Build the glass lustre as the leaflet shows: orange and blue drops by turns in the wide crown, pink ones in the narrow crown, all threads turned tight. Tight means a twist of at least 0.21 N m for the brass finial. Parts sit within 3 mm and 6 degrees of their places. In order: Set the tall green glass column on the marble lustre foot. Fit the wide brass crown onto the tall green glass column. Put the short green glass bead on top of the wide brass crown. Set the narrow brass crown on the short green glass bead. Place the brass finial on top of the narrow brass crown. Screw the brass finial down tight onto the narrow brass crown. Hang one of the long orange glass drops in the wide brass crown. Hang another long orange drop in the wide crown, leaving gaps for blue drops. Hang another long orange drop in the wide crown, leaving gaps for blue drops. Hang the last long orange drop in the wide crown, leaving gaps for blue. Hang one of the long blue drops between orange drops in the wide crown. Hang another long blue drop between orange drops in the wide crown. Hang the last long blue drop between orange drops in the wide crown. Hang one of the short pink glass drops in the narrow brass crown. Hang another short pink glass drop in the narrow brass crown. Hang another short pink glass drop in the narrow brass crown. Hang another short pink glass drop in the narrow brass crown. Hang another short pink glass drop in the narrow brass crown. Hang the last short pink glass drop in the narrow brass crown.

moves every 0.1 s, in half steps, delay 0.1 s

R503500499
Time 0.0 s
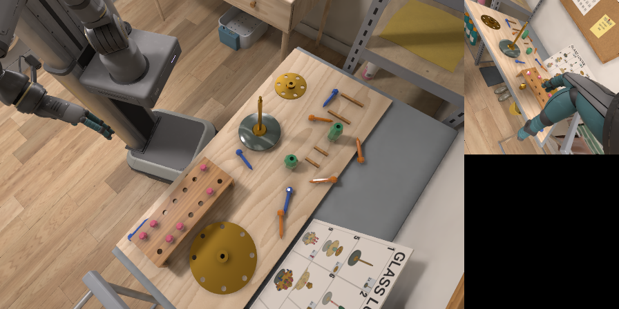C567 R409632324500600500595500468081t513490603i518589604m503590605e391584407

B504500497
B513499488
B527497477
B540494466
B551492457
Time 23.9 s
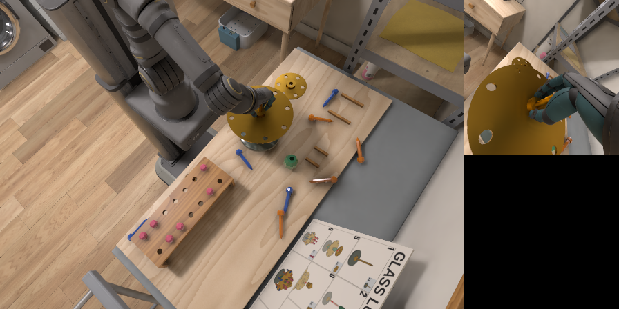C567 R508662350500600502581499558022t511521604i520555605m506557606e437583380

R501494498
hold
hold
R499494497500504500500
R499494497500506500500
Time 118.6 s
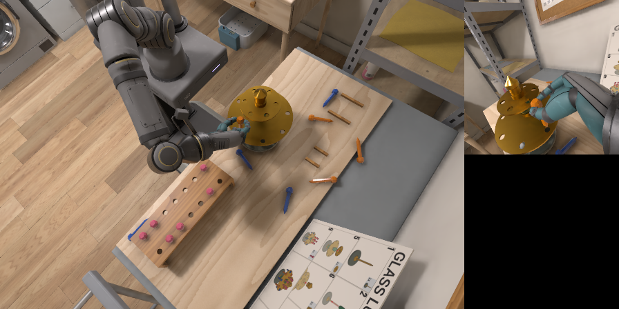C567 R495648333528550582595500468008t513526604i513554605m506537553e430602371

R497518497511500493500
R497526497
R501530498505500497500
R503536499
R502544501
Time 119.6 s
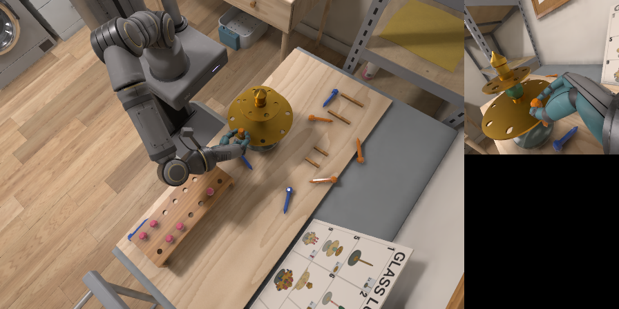C567 R494665333529544585595498468008t513526604i513554605m506537553e429609364

hold
hold
hold
R500498500500498500500t500507498i501492498m500500499
Rt500503499i500497499m500500499
Rt500499500i500501500m500500501
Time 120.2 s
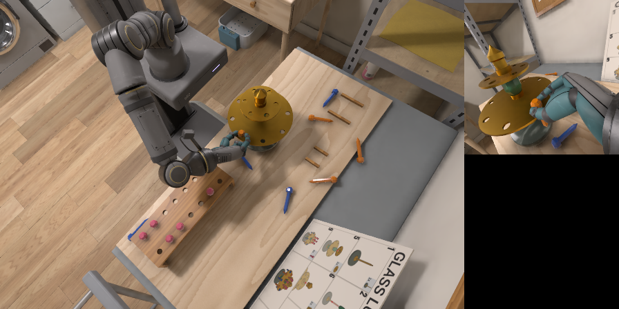C567 R494666333529545585595498469008t512525604i513554605m506537553e429610363

R501496498t500499500i500501500m500500501
R497482489500502500500t500498500i500502500
R493460481t500498500i500502500
R491426476t500497500i500503500
R492400479t500496500m500499503
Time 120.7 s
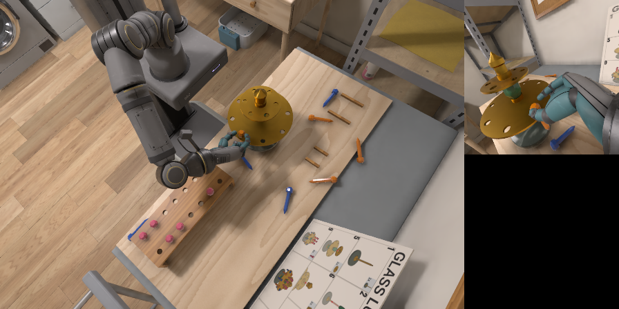C567 R494662331529545585595498468012t512523604i512557605m506537554e429610363

R496396486i500502500m500500505
R498410493m500499506
R499444497m499500505
hold
R500494500m500500502
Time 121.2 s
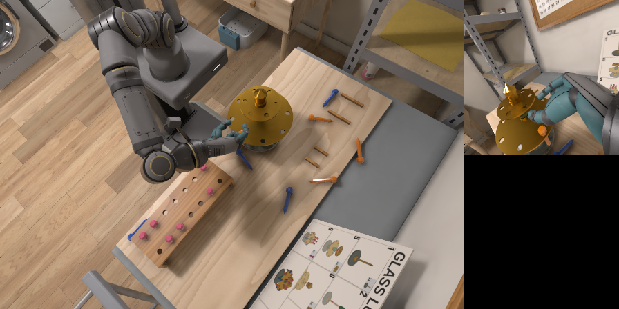C567 R493644329529545584595498468016t512519604i513560605m505536560e429605367

hold
Rm500500501
hold
B507505500
B518513500
B531522500
B540529500
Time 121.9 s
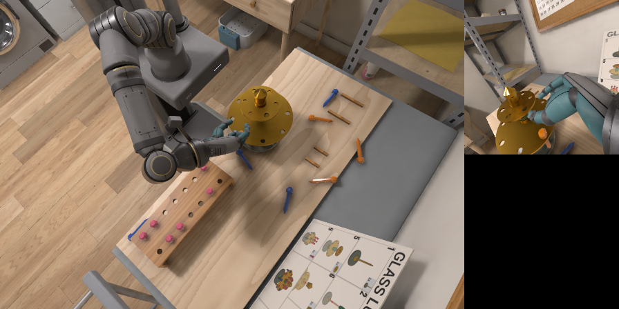C567 R495643328530545585595498468016t512519604i513560605m505536562e433605367

B546533500
B548535500
B547533500
B541529500
B531522500
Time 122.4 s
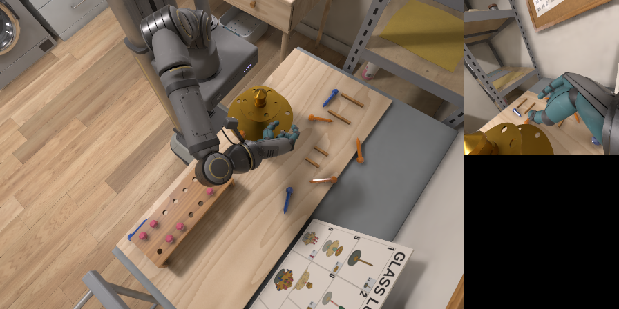C567 R525643326529545585595498468016t512519604i513560605m505536562e461605365

B518514500
hold
hold
hold
hold
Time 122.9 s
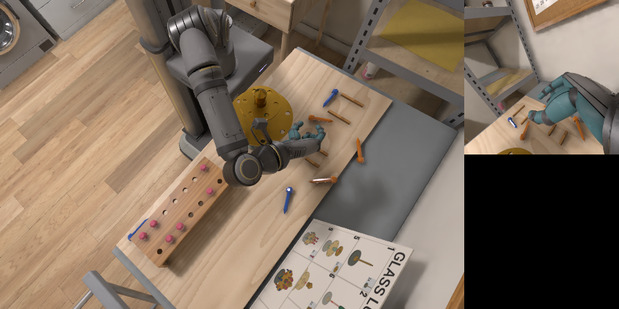C567 R535643326529545585595498468016t512519604i513560605m505536562e472605364

hold
R509510497494504505500t501498500i500502500
R521522494488508511500
R533534494468520530500
R543538497450532547500
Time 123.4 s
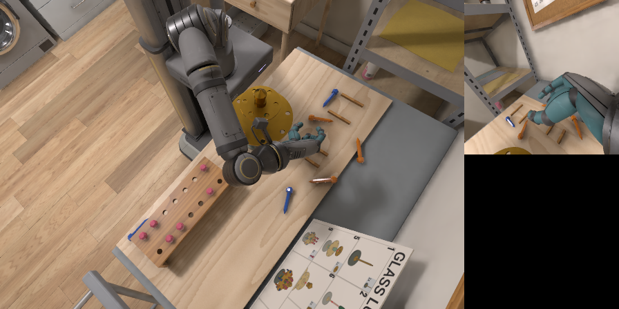C567 R537645325530548583594499466018t513518604i513561605m505536562e472605365

R546540500435542566500
R544540499435546574500
R542538494438544577500
R541536490446538573500
R540534485451532571500
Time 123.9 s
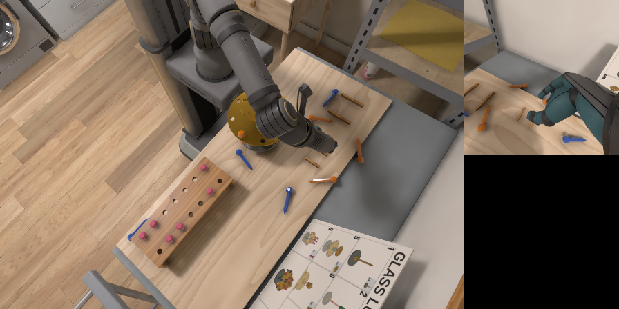C567 R546656323515588546575520437019t513517604i513562605m505536562e481591383

R539536483456530568500
R538542478455528570500
R539550475455528572500
R540556473451530575500
R539560470451536571500
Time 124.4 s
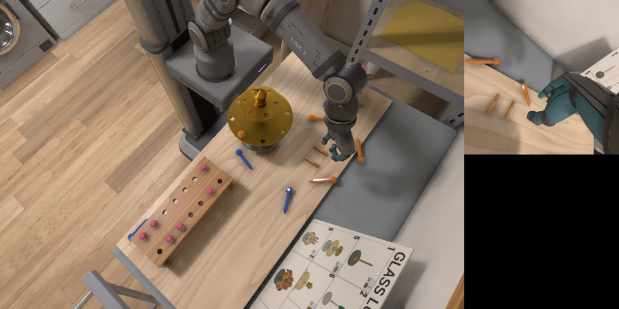C567 R553665318471595514544526414019t513517604i513562605m505536562e498595386

R538568466451542550500
R535574463456546526500
R528570465466536508500
R521558473477520501500
R512536483
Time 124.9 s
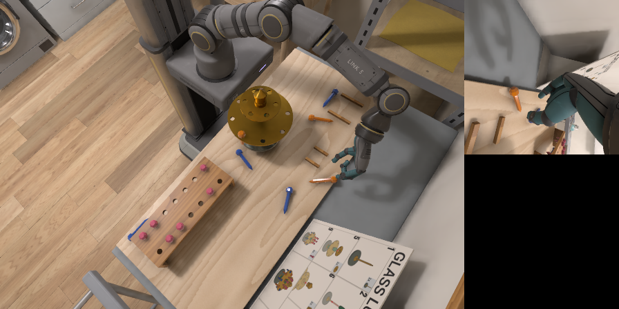C567 R560679310443582500509505401019t513517604i513562605m505536562e522619383

R504516493494502498500
hold
hold
hold
hold
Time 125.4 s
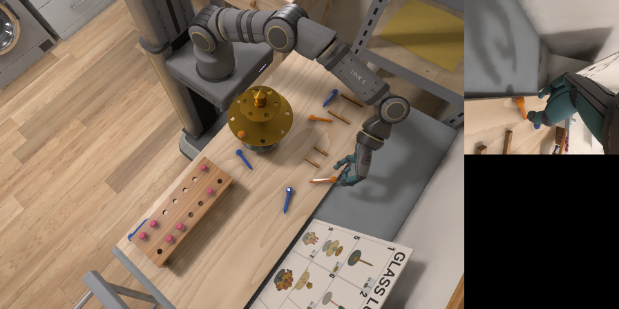C567 R562684308443582497505500400019t513517604i513562605m505536562e525624382

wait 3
R497516497
R497532497
R497542497
R499540497t500502500i500498500
R498534499t500508500i500492500
R498526499t500502500i500497500
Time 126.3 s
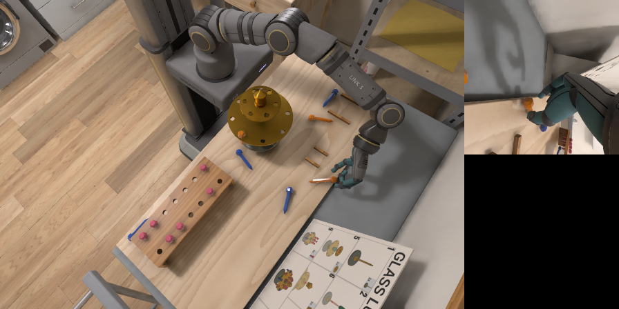C567 R561690308443582497505500400019t513518604i513562605m505536562e526627382

R498514499t500505499i501495499m500500499
Rt500502500i500496500m500500501
Rm500500501
R500500500503502499500t500502501i500497501
Rt499500500i500499499
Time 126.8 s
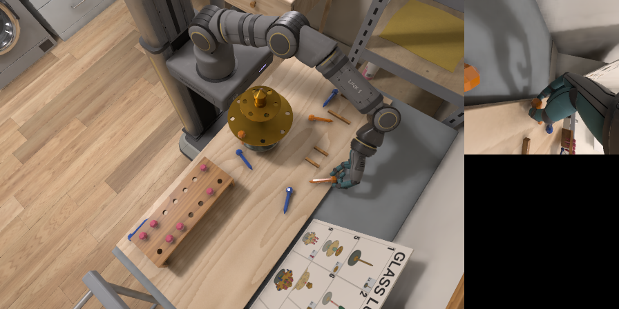C567 R561694308443582497505500400010t513523604i513555605m505536562e526628382

Rt500504499i501495498m500500499
R498500499500500500500t501508498i501491497m500500497
Rt501510497
Ri501491498m500500497
R500496500t501510498m500500497
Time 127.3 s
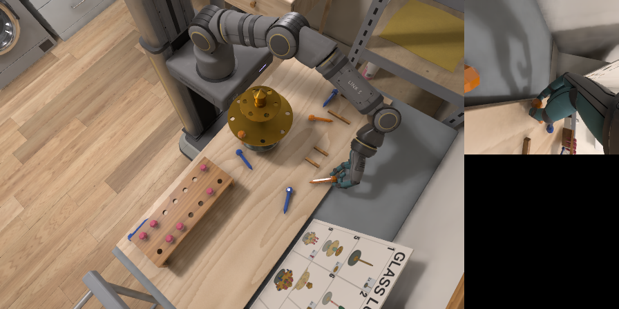C567 R561694308443582498504501400008t513524604i513553605m505536560e526628381

R500482500
R498464499m500500497
R495436503501498498500
R489414507503494497500
R486404512508482488500t501509497i502490497m500500498
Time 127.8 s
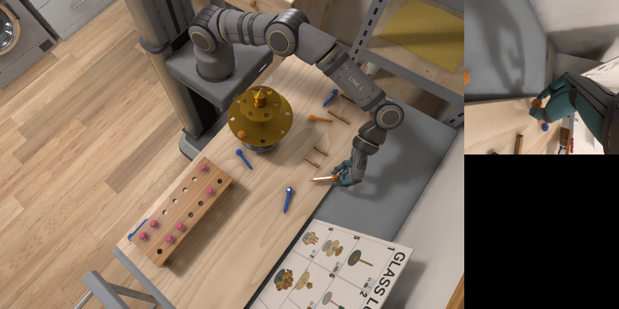C567 R561689308444582498505501400008t513525604i513553605m505537556e525625382

R479410514511472478500
R473416519515460467500
R468422521519454460500i501490497m500501498
R465424525525448453500
R460426527528446450500
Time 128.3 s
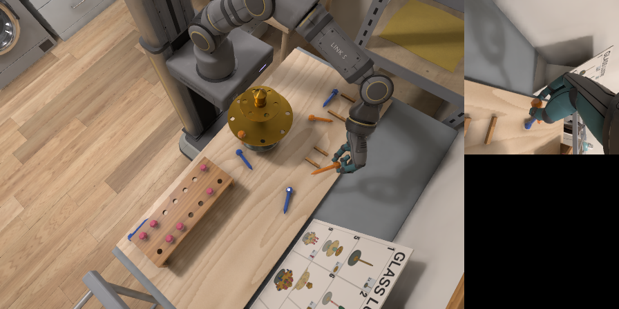C567 R557669311461592494528506404008t513525604i513553605m505537554e509601388

R460432527529448453500
R459442525528452456500
R461454525531454460500
R456462526536454459500
R451470531547448458500
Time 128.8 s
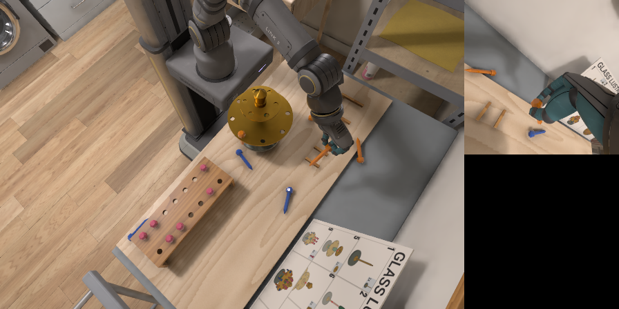C567 R549656318495600506565508425008t513524604i513553605m505538553e486588393

R444474533556442455500
R439478533562436455500
R435482534568434456500
R430486535570434465500
R426490536567440473500
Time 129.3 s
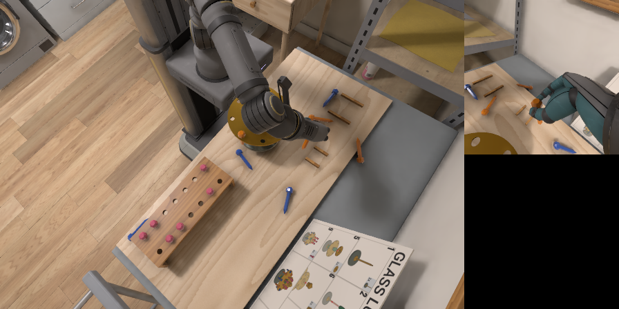C567 R538650327514587548593505463008t513524604i513553605m505538553e477591383

R431496533549458484500
R443500528530474491500
R465500518
hold
hold
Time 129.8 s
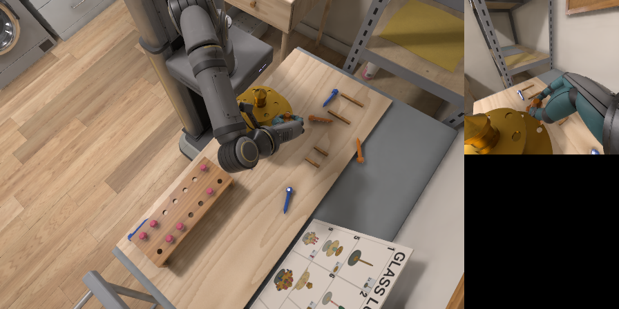C567 R524648335505565576600500493008t513524604i513553605m505538553e474599371

hold
R501500498502500501500
hold
R500506500501500503500
R502514501502500507500
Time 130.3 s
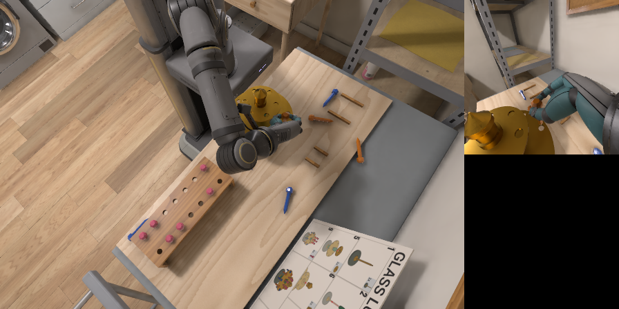C567 R523648335505564577600500494008t513524604i513553605m505538553e474599371

R502522501503500509500
R503528499
R501532498
R500540500
R500548500
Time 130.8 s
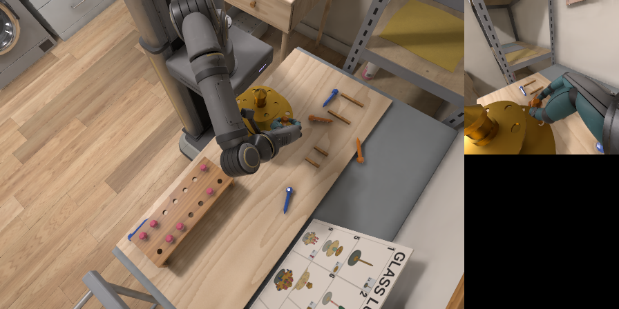C567 R523654335502563578600504494008t513524604i513553605m505538553e474600369

R500558500
R501556498
R500548500
R500530500
hold
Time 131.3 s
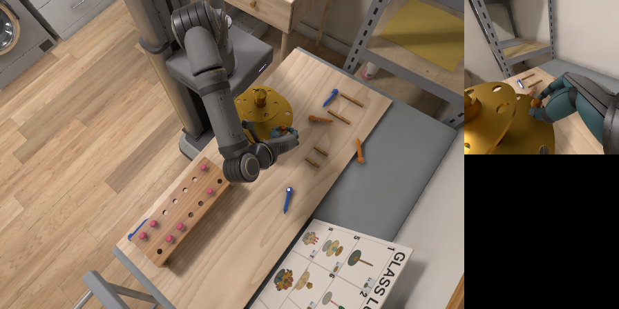C567 R523665335502563578600504494008t513524604i513553605m505538553e474604366

hold
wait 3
R500500500500498500500t501505499i501495499
Rt499500500i500499500
R501498498t500499500i500501500
R501496496t500498500i500501500
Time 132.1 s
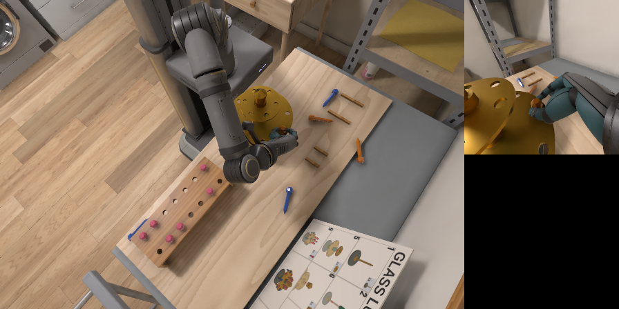C567 R523666335501563578600504495009t513524604i513554606m505538553e475604365

R500488487500502500500t500498500i500502500
R499480477t500501500i500499500
R499464462t500496500i500505500m500500501
R503452457i500506500m500499505
R520434471489506501500t500495500m500498506
